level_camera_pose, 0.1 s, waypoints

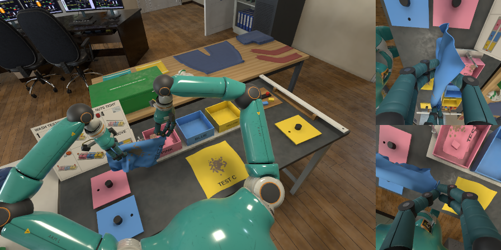R -147 577 528, -16 99 0, 66 11 75, 0, tips 0 -7 144, 12 6 145, -12 7 146. L -315 591 447, 19 98 9, -44 0 90, 0, tips 0 7 144, 12 -6 146, -12 -5 146. Base. Camera 850, -6 71 70, 100 9 0
R463644382484599500566511575000t500500500i500500500m500500500 L421648362519598509456500590000t500500500i500500500m500500500 B500500500

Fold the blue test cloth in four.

R464645383484599500567511573000t500505497i500495498m500494498 L421645362513599506457501590000t500494497i500506497m500505497
